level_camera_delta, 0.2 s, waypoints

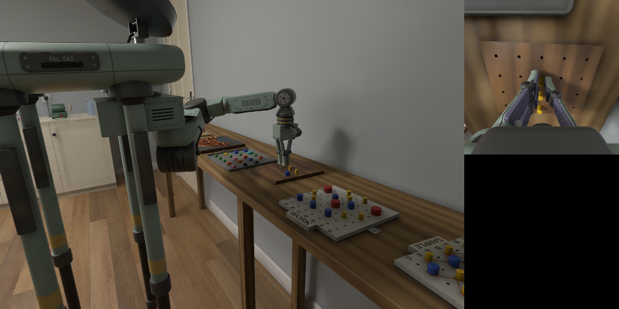R 195 339 1053, 0 100 0, 89 0 45, 10. Base. Camera 383, -1 28 96, 100 4 0

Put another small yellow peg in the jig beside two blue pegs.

R499480495500500500491 B500500500
